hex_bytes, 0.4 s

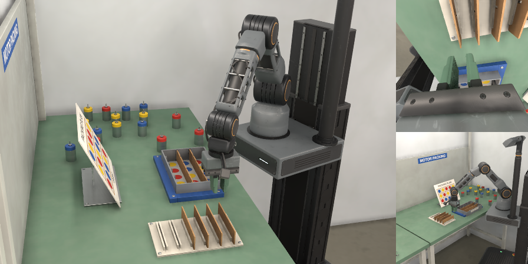R 80 674 1181, -1 100 1, -97 0 -25, 18. Base. Camera 770, 1 40 92, 100 -3 0

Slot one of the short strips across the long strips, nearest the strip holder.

AC88088F9800800800CFC800800800
